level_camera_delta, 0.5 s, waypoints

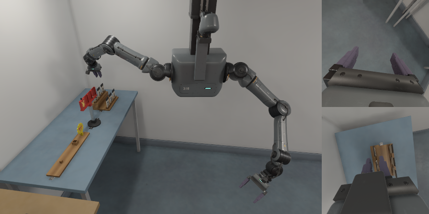R -539 685 1616, 7 90 43, 99 0 -16, 25. L 490 1078 753, -65 71 -26, -54 -19 82, 94. Base. Camera 1718, -1 53 85, 100 2 0

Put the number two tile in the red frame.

R500556539516500498500 L500500500 B500500500
